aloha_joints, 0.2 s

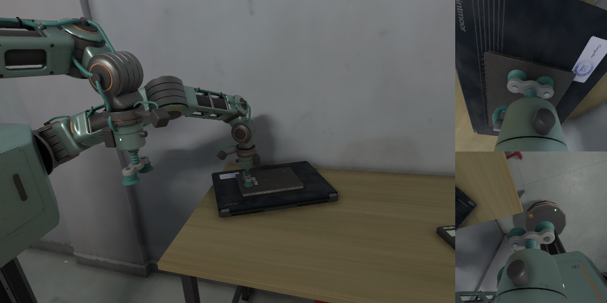R joints 142 -9 68 79 70 -56 -2, 452 76 288, 0 0 -100, 0 -100 0, 40. L joints 111 5 -61 77 -64 -27 31, 545 523 40, 0 0 -100, -42 91 0, 0. Torso joints 525. Camera 781 -337 525, -30 87 -38, 95 30 -8
[1.930, 0.095, -1.067, 1.342, -1.120, -0.464, 0.547, 0.00, 2.485, -0.163, 1.195, 1.380, 1.222, -0.984, -0.027, 1.00, 0.525]

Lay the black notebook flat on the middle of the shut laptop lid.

[1.926, 0.097, -1.064, 1.340, -1.119, -0.464, 0.548, 1.00, 2.485, -0.166, 1.193, 1.376, 1.223, -0.987, -0.029, 1.00, 0.525]
